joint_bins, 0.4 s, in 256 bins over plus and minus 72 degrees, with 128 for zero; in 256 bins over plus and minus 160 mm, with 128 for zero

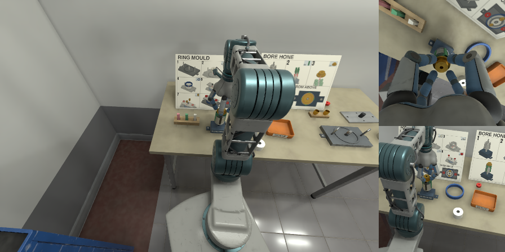R joints 21 0 -9 115 -1 74 106, 476 -155 157, 0 1 -100, -58 -81 -1, 39, tips 0 -29 158, 30 0 158, 0 29 157, -29 0 157. Torso joints 485. Camera 14 141 653, 62 -18 -77, -28 -96 0

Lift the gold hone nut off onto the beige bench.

118 143 129 127 129 128 182 32 128 138 128 118 128 128 128 119 129 137 128 129 128
